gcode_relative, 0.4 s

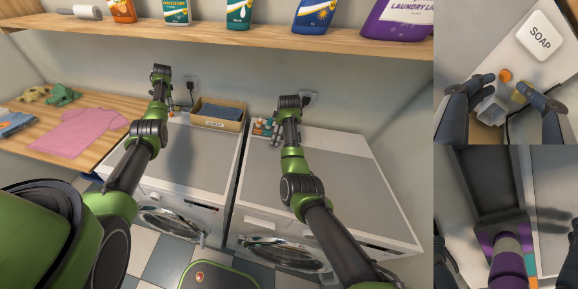R 798 -117 5, -1 -1 -100, -99 13 1, 126, tips 0 -103 127, 12 102 129, -12 102 129. L 799 502 59, 0 0 -100, 76 65 -1, 35, tips 0 26 146, 12 -26 147, -12 -25 146. Base. Camera 113 23 583, 66 18 -73, 27 -96 0

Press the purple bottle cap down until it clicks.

T1 G91 G1 X-0.1 Y-0.7 Z-7.9 A0.4 B0.4 C0.0 S126.1
T2 G91 G1 X-0.4 Y-0.1 Z0.2 A0.0 B0.0 C0.0 S34.7
